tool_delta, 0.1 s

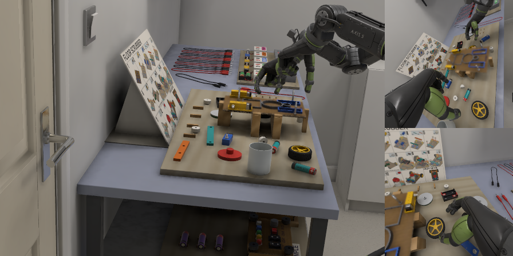R 288 535 1930, -21 83 -52, -80 16 58, 55, tips 15 12 125, 24 82 126, 6 83 125, -10 40 66, -21 39 59. L 304 408 1551, 1 100 0, 63 0 -78, 50, tips 15 -3 124, 15 -91 125, 6 -44 74, -10 -41 66, -22 -39 60. Base. Camera 1453, 2 34 94, 100 -6 0

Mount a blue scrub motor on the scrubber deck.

R469490490488475515493t501506500i500498500m500498500r500500499l501501500 L500500500500500500501i500499500m500500500r500500499l500500500 B500500500
